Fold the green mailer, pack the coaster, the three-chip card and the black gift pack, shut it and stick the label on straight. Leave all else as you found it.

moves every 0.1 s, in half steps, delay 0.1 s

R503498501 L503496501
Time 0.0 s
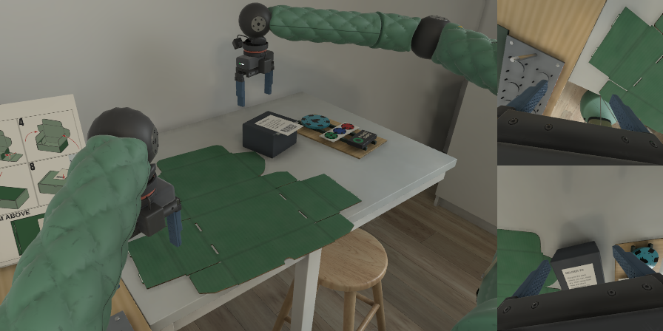C530 R504610525500600500566500575110e630568536 L457615367500600500566500575110e468576242

L502498499
hold
R504498498e488500498 Le492496508
Re490496498 Le495488509
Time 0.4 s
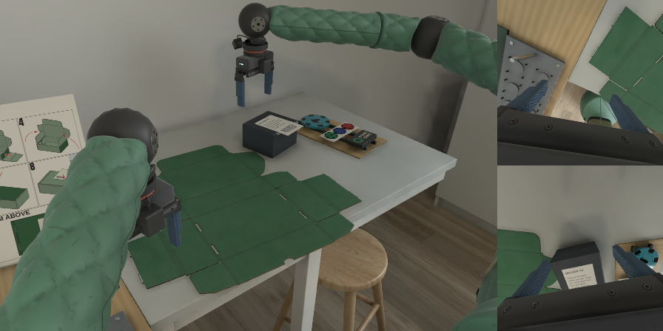C530 R504610525500600500566500575110e630568536 L457615367500600500566500575110e468576242

Re490492498 Le497484508
Re488494498 Le495484509
Re488490498 L503498501e494478507
Re490488498 Le495478509
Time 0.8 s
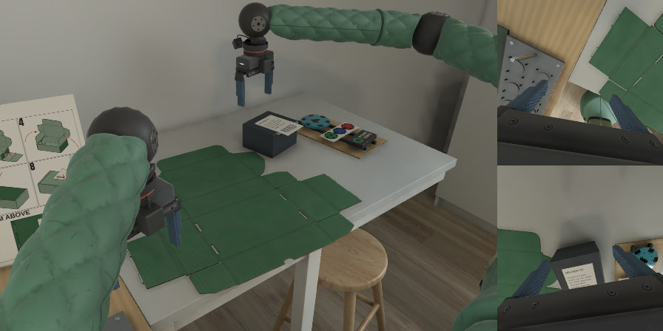C530 R504610525500600500566500575110e630565536 L457615367500600500566500575110e469571242

Re490490498 Le495482509
Re488490498 Le495482509
Re488488498 Le495476509
Re488486498 Le495474509
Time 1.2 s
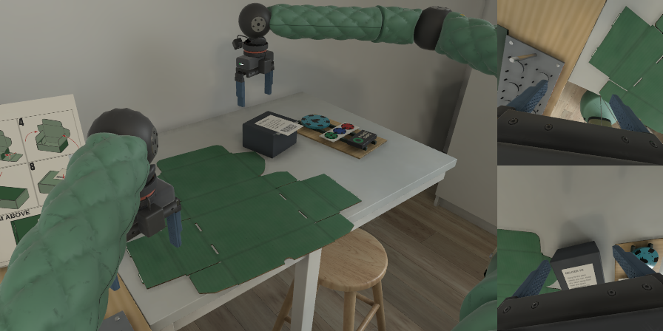C530 R504610525500600500566500575110e630561536 L457615367500600500566500575110e469566241

Re488488497 Le495478509
Re488486497 Le495476509
Re488482497 Le494470511
Re488484497 Le494472511
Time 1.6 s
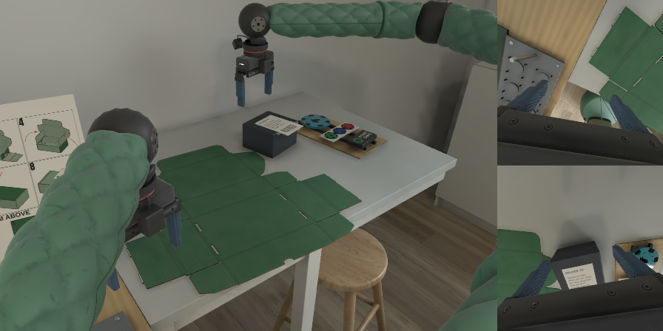C530 R504610525500600500566500575110e631556536 L457615367500600500566500575110e469559241

Re488484497 Le494474511
Re488486497 Le494476511
Re488488497 Le494478511
Re487488495 Le494480511
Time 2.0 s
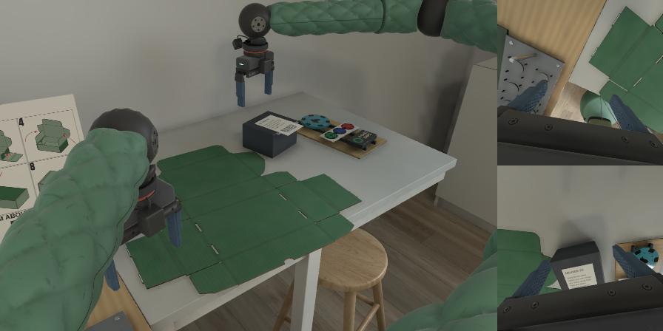C530 R504610525500600500566500575110e631552536 L457615367500600500566500575110e469553241

Re487484495 L502494499e494476511
Re487482495 Le493472514
Re487486495 Le493476514
L504496500
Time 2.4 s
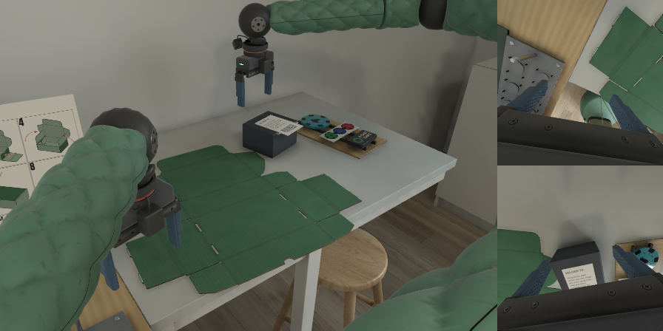C530 R504610525500600500566500575110e631547536 L457615367500600500566500575110e469547242

R503496501e487496495 Le492492512
Re485496496
hold
hold
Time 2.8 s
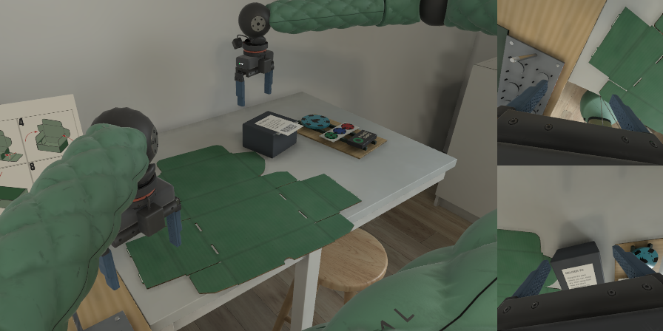C530 R504610525500600500566500575110e630546536 L457615367500600500566500575110e469545242

hold
hold
hold
B499501500
B493506498
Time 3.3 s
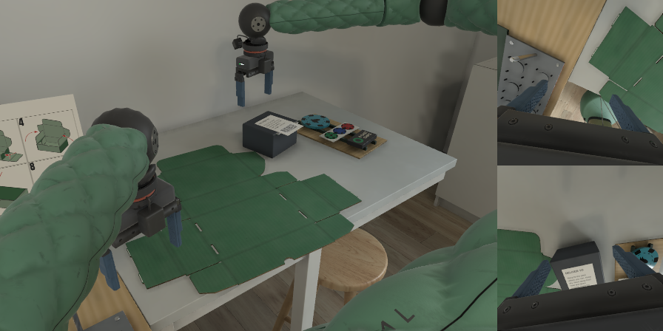C530 R504610525500600500566500575110e631546535 L457615367500600500566500575110e469545241

B483514495
B472523492
B464530490
B459534488
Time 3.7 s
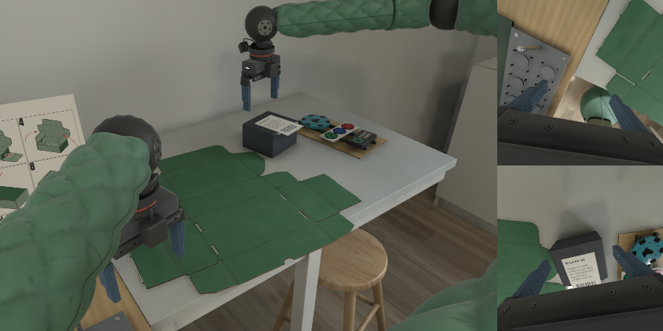C530 R511610514500600500567500574110e638545521 L461615357500600500567500574110e469544230

B456537487
B457536488
B460532489
B467527491
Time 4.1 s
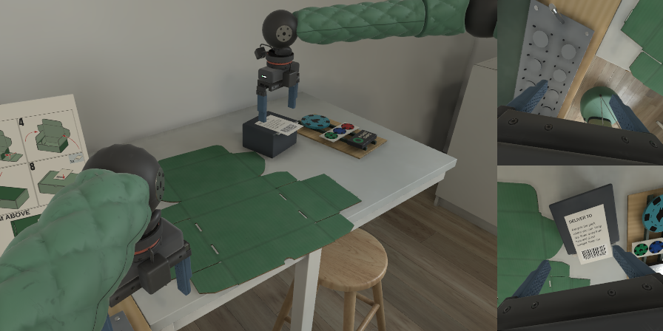C530 R521610492500600500570500571110e647546497 L465615337500600500570500571110e468545214

B476520493
B487511496
hold
hold
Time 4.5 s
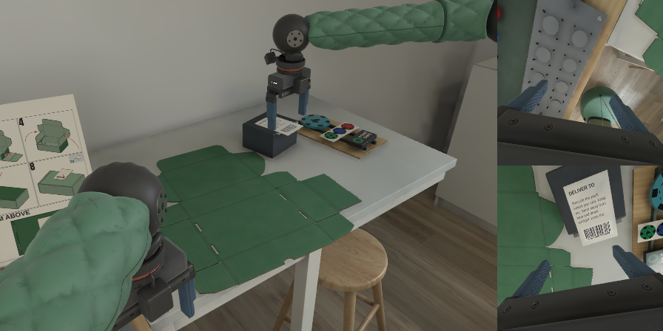C530 R524610487500600500571500570110e651546488 L466615333500600500571500570110e467545208

L503496501
hold
hold
hold
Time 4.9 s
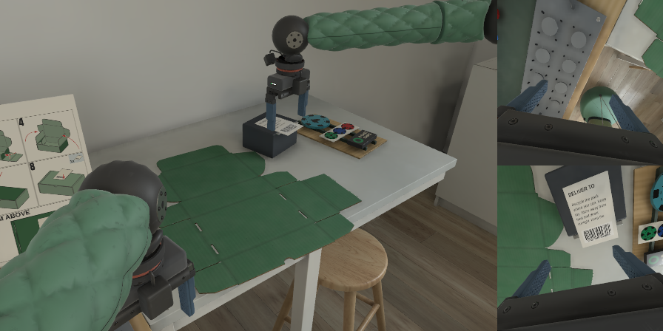C530 R524610487500600500571500570110e651546488 L466615333500600500571500570110e468545207

hold
hold
hold
R504498498500500500460 L502496504500500500460
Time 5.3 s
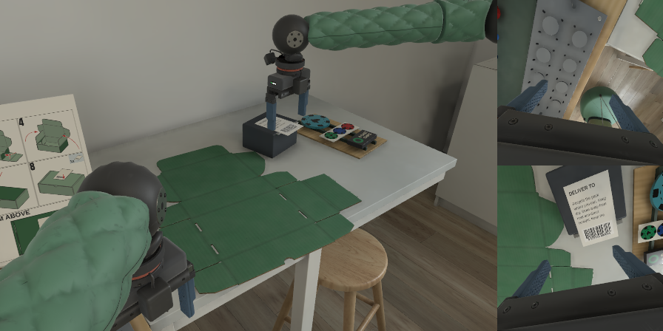C530 R524610487500600500571500570110e651546488 L466615333500600500571500570110e468545207

R504496495500502500460 L496498522500502500460
R505496493500504500460 L491502548500504500460
R506498490500504500460 L485506578500506500460
R508500489500504500460 L478508600501508502460
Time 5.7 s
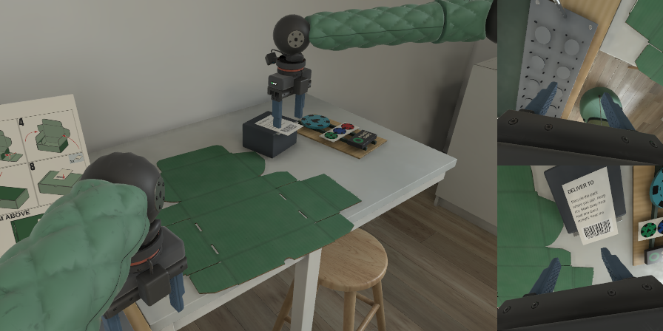C530 R524610486500600500573500569056e651546488 L463616343501600500573500568064e463547217

R509500486500506500460 L476510612501510502460e460522621
R509498484500508500466 L476510610500510500460
R510496481501508502500 L476508614501510502476
R510498481499508503500 L475508615501510502500
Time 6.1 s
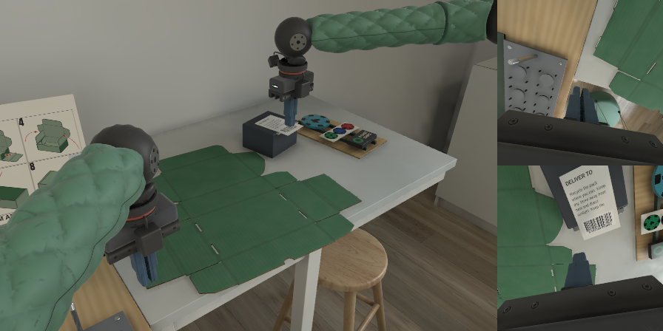C530 R526611482500600501576499565000e653546489 L457619368501600500578500563000e456552242

R509502479498510501500 L474508613501510502500
R509504479500510500500 L475510615501510502500e489518630
R509504479500510500500 L475510612501510502500e495512627
R510504481500512500500 L475508612501510502500e501512626
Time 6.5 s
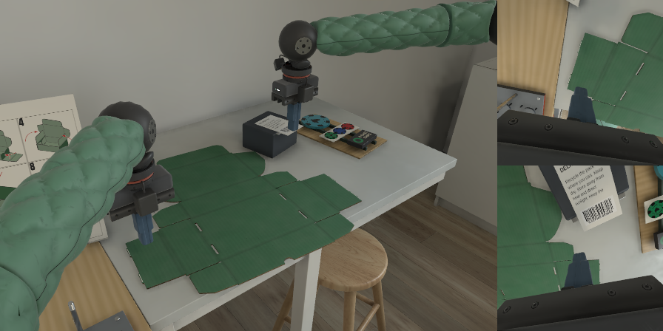C530 R527612478500600500581500559000e654547489 L451622394501600500583500556000e454555267

R510508481500512500500 L476508610501508502500
R510510481500512500500 L477512602501508502500
R510516481500510500500 L480522587501508502500
R509524479500508500500 L484530569501506502500
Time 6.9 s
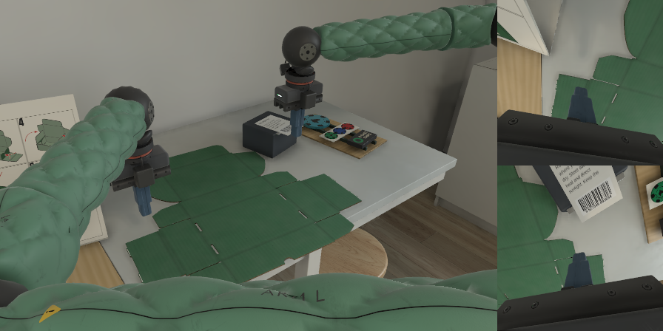C530 R529615474500600500586500551000e655549489 L445626416500600499586500551000e456558290

R509540479e491524496 L490532537501504502500
R509556482e486530494 L496528514
R506566490e487536493 L498526501
R503568496e482540491 L501528497
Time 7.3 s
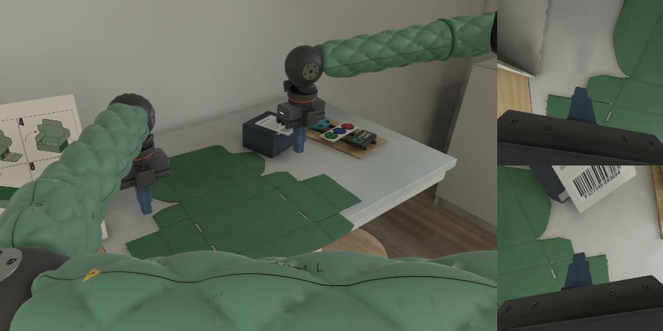C530 R530627471500600500587500550000e655554488 L444633422500600499587500549000e457561296

R499556498e482536491 L501524497
R501544497e487528493 L501518497
R502528499e486520494 L501512497
R502516499 L502510499
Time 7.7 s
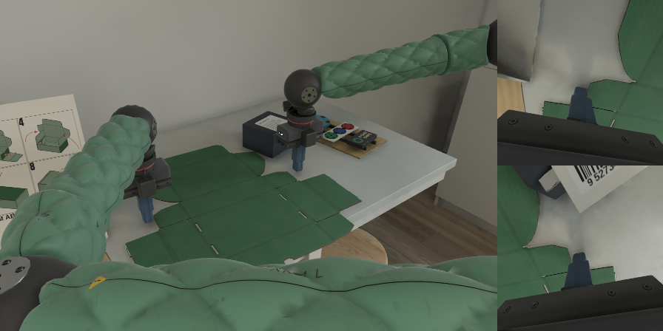C530 R530638471500600500587500550000e654559487 L444638422500600500587500549000e458563296

R501510497 L502508499
R502508499 L502508499
R502504499 L502504499
hold
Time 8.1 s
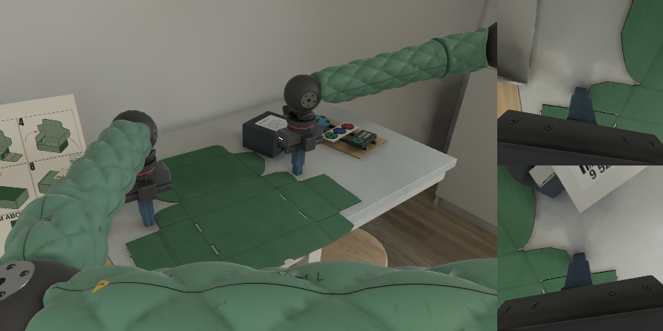C530 R530640471500600500587500550000e654560487 L444640422500600500587500549000e458564297

hold
R495502496 L507500501
R489502492 L511500503
R485502490 L514500504
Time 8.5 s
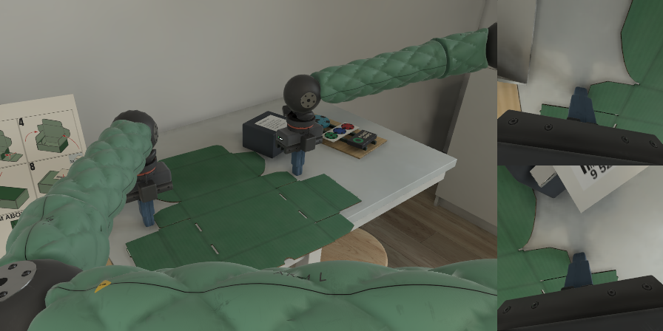C530 R529640470501600500587499550000e653560487 L445640422499600500587501550000e458564297

R490500489 L511498503e505502518
R494496492 L510494502e504500520
R495490496 L508488503
R495478496 L509476504502500499500
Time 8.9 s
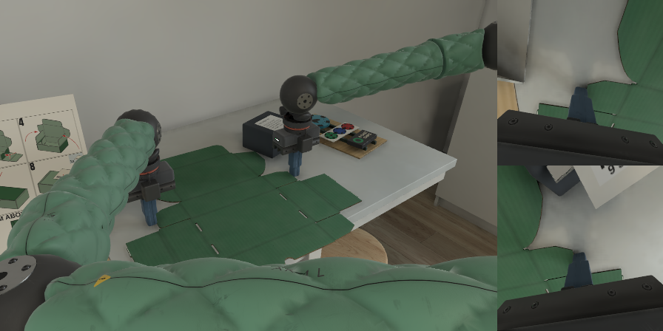C530 R528639470501600501587499550000e651560486 L445639422499600499587501550000e458563297

R494468492 L514466504
R489460488 L519460506
R484458486 L521460509
R478460484e469488496 L527462513
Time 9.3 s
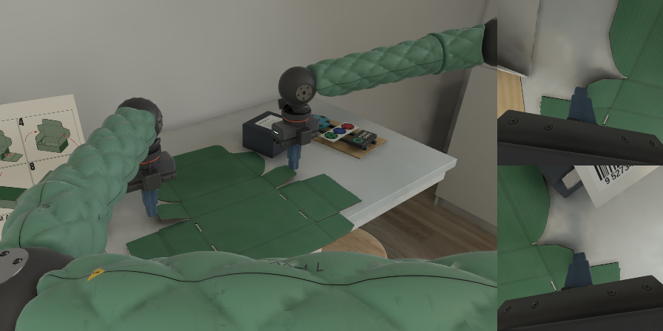C530 R527632469501600501587499550000e650557487 L447632423499600500587501550000e457560297

R478468484 L525470514
R498484496 L505486502
R523504510 L480506488
R534526518 L467526481e503514501
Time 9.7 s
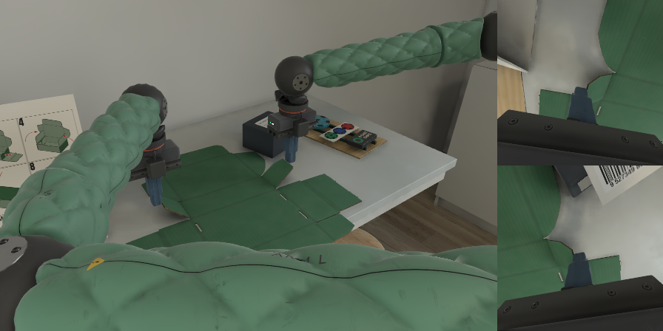C530 R527629469501600500587499550000e651555487 L447629423500600500587501550000e457560297

R532542517 L472540481e505518504
R520544508 L486542487
R504536500 L500536496
R489520492 L512520505
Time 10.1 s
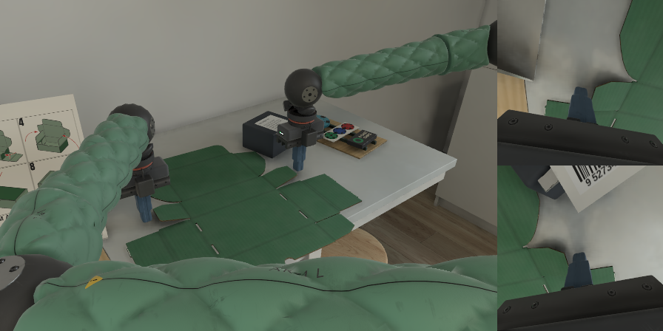C530 R530638471500600500587500550000e654560487 L444638421500600500587500550000e458563296

R482502487 L519502510
R485482488 L518482509
R489470492e476492497 L514470506
R485464490e471488497 L518464509
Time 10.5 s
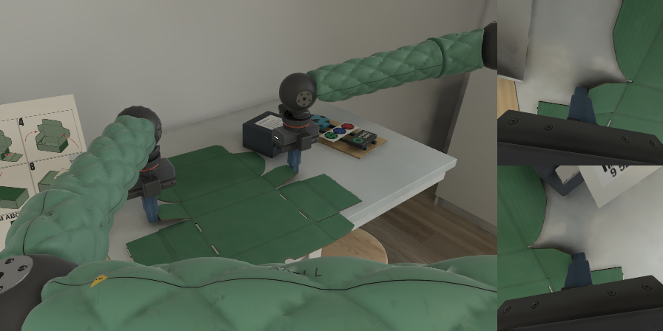C530 R527636469500600500587500550000e651559487 L447636423500600500587500550000e458562297

R481462485 L524462512
R469464480 L534466518
R460468476497500504500 L543470522501500497500
R454480472490500516500 L551480528508500485500e509510525
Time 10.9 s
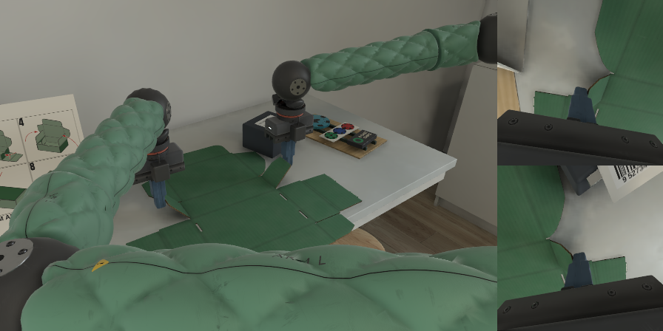C530 R519628464498600499587503550000e645556486 L455628427502600501587498550000e458560300

R450492470484500529500 L553490528516500471500e508526511
R456502471478500536500 L548500527523500463500
R462512475478500539500 L541510522524500460500
R466524477480500535500 L539524518520500465500
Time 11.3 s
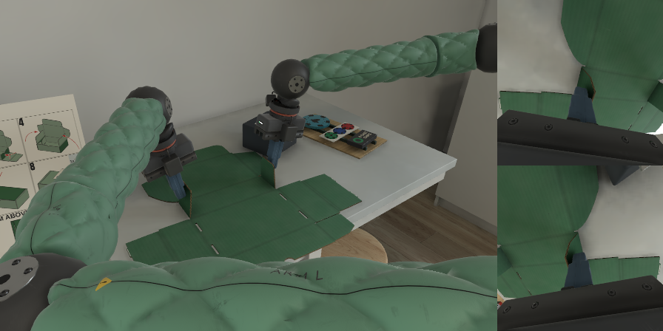C530 R510629459475596485583529548000e649565485 L463629433526595515583470548000e459568297

R466532479486500525500e502550487 L538532521514500475500
R464528478492500515500e475534486 L541530522507500487500
R463520477 L541520522503500496500
R473510483 L531510515
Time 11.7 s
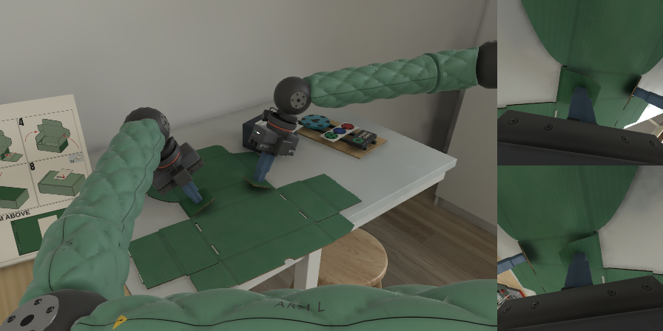C530 R502636455463591479578542545000e647572483 L472635437537591521579458545000e462575299

R490504489 L514506504
R517494507 L490494489
R540482520 L466480477
R554464530 L449464468e493482490
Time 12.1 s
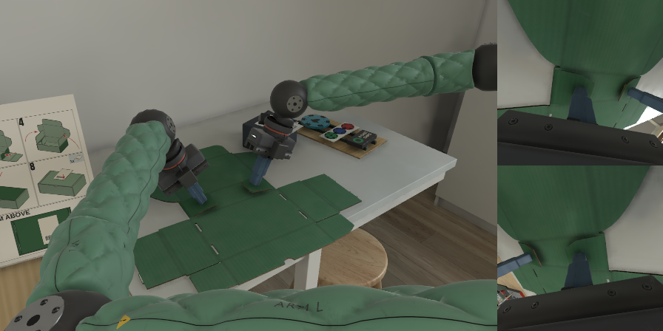C530 R504635456463590479578543545000e650572484 L470635436537591521579458545000e461575298

R565454534 L439452462e489474483
R580462528 L435462446e490482472
R594480520501500497500 L435478428499500503500
R603492507505500488500 L441492414494500510500
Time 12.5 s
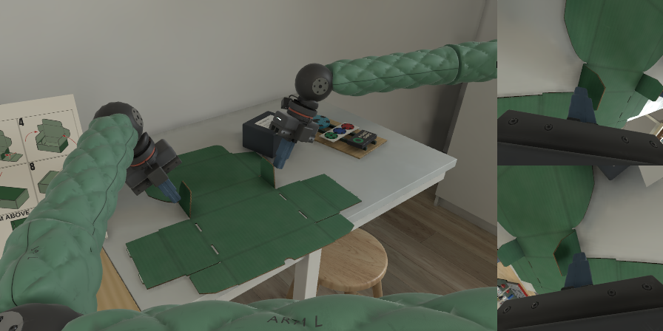C530 R522628462464591479579542545000e668567487 L455628424536591521579458545000e458570287

R610500494511500478500e551474507 L450502404488500520500
R612506486518500470500e533468507 L454506395482500530500
R612510482520500465500e519470506 L459510393478500536500
R602514480519500463500 L467514402479500534500
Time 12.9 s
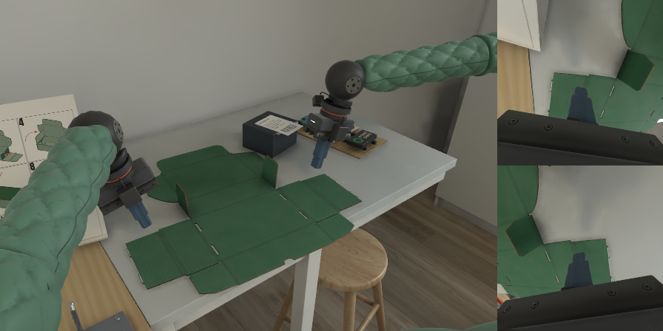C530 R549630460486599492586516549000e679560488 L444630399513599508586485549000e455564271

R594520482518500466500 L470518412482500530500e497480463
R560530489511500478500 L482530444488500520500
R531538495505500488500 L490534472492500511500
R512534498 L498530492
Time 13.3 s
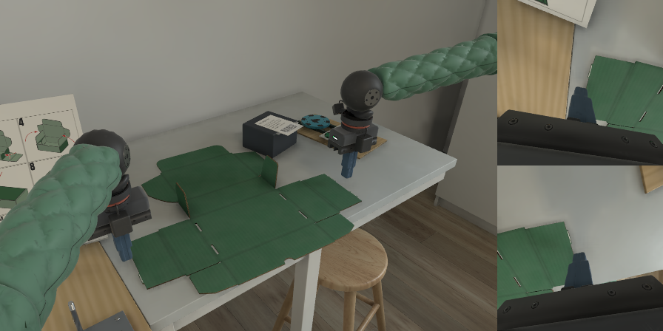C530 R560636458499600499587501550000e681559488 L440636389500600500587499550000e455561264

R504522498501500497500 L502520499
R501512497 L504512498
R501508497 L504508498
hold
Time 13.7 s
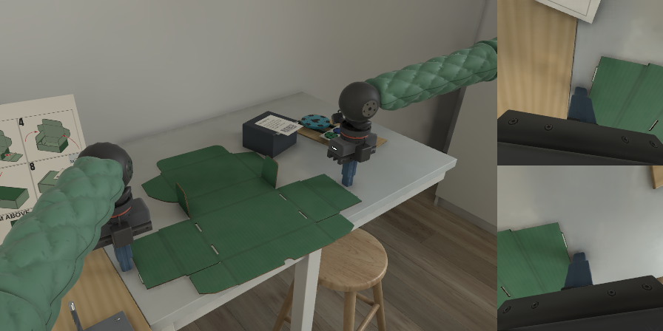C530 R560640458500600500587500550000e680561488 L440640389500600500587500550000e455563264

hold
R496502493 L510500502
R491502487 L515500503
R488502486 L516500505
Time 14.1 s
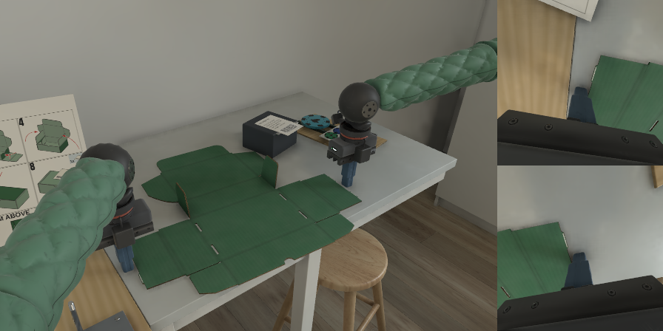C530 R559640457500600500587500550000e679561488 L442640389500600500587500550000e455563265

R490500489 L512498505
R495496494 L509494504
R495488494 L509488504
R493478495 L511476503502502499500
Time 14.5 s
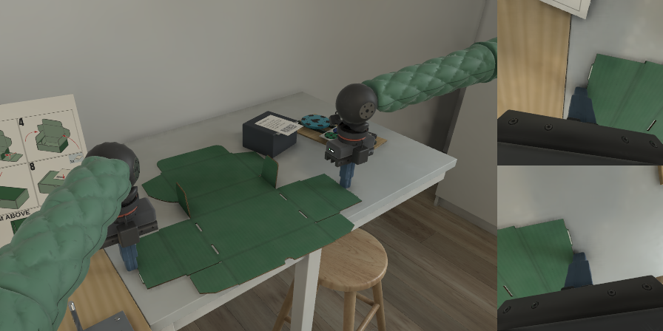C530 R558639456501600500587499550000e678561488 L442639390499600499586501550000e455563265

R492468493 L514466506
R487460489 L521460509
R479458486e472486503 L525460514e498490522
R473460483 L531462515
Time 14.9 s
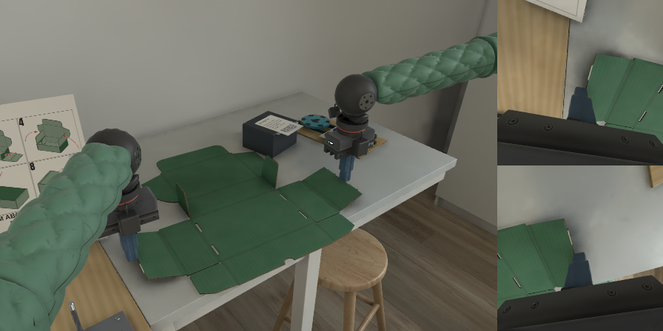C530 R556632455502600500587498549000e676558489 L444631390499600499587502550000e455560265

R473466483 L529468516
R490466494 L512470505
R512464501 L495464491
R522462482 L507460474
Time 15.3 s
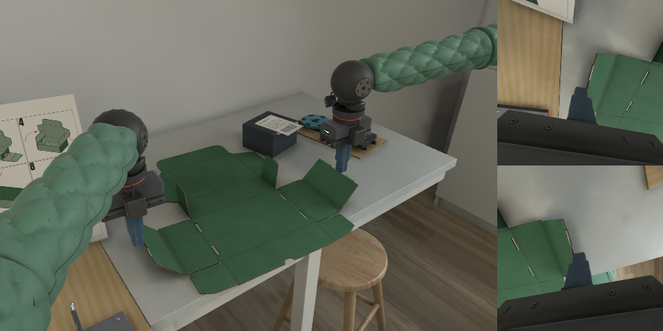C530 R555623453501600500587499550000e675555489 L446623390500600500587500550000e454558265

R520466451 L537464463
R510478420 L566478454e501494468
R500494401e452510498 L585494451e502498470
R495510405e444516496 L582510455
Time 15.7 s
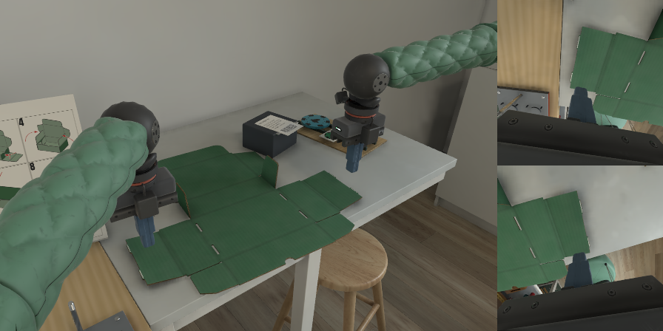C530 R557620438500600500587500550000e671555489 L459620382499600500587500550000e454555255

R495522421 L572522465
R499542451 L545540478
R501558481 L520558492
R504562498 L508562498
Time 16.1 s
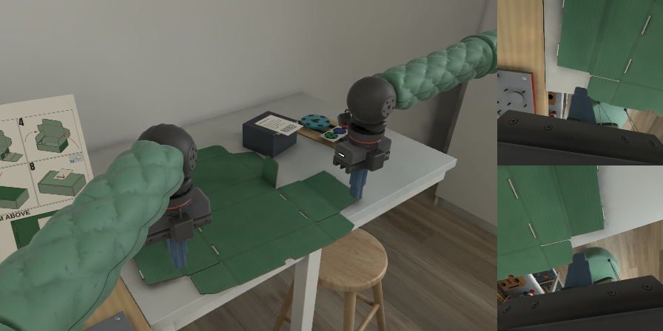C530 R556631426500600500587500550000e665561488 L469631376500600500587500549000e456559251

R504554500 L504554500
R504536498e494516497 L502536499
R502522499 L502520499
R503510501 L502510499
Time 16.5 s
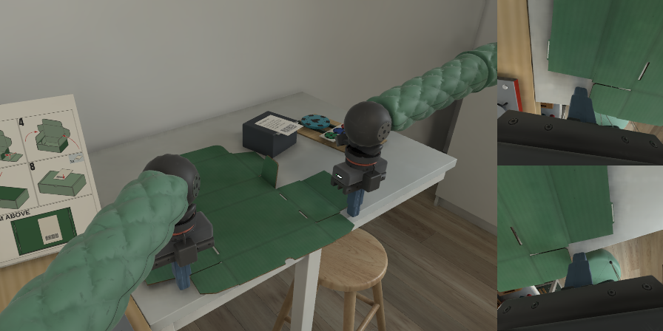C530 R556638426500600500587500550000e665565487 L469639376500600500587500550000e456563252

R503510501 L503508501
L503502501
L503500501
hold
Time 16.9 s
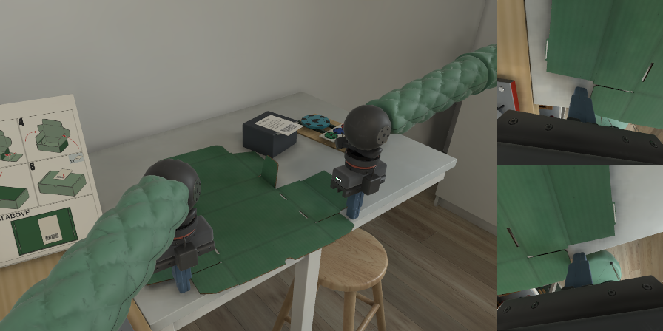C530 R556640426500600500587500550000e665566487 L469640376500600500587500550000e456564252

hold
R496502497 L511500503e498498517
R490502494 L518500509e498502522
R487502493 L518500509500498500500
R489500492 L513500507
